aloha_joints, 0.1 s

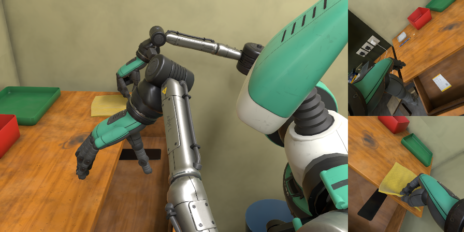R joints -27 100 69 93 94 -70 7, 614 -437 202, -5 1 -100, 99 10 -4, 0, tips 14 39 125, 24 49 125, 6 52 126, -10 42 57, -22 41 52. L joints 132 41 -70 114 77 -101 69, 548 84 286, 0 0 -100, -100 0 0, 96, tips 15 12 123, 21 -106 124, 4 -106 125, -13 -107 122, -28 -104 102. Torso joints 37. Camera 405 631 684, 5 -89 -46, -100 -6 0
[2.308, 0.709, -1.228, 1.990, 1.344, -1.770, 1.208, 1.00, 0.015, 0.012, 0.123, 0.021, -0.106, 0.124, 0.004, -0.106, 0.125, -0.013, -0.107, 0.122, -0.028, -0.104, 0.102, -0.463, 1.747, 1.200, 1.619, 1.633, -1.229, 0.124, 0.00, 0.014, 0.039, 0.125, 0.024, 0.049, 0.125, 0.006, 0.052, 0.126, -0.010, 0.042, 0.057, -0.022, 0.041, 0.052, 0.037]

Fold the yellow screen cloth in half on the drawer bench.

[2.308, 0.709, -1.227, 1.989, 1.345, -1.770, 1.208, 1.00, 0.015, 0.012, 0.123, 0.021, -0.106, 0.124, 0.004, -0.106, 0.125, -0.013, -0.107, 0.122, -0.028, -0.104, 0.102, -0.473, 1.860, 1.185, 1.492, 1.690, -1.325, 0.097, 0.00, 0.016, 0.055, 0.119, 0.022, 0.043, 0.124, 0.005, 0.045, 0.122, -0.010, 0.042, 0.057, -0.021, 0.041, 0.052, 0.037]
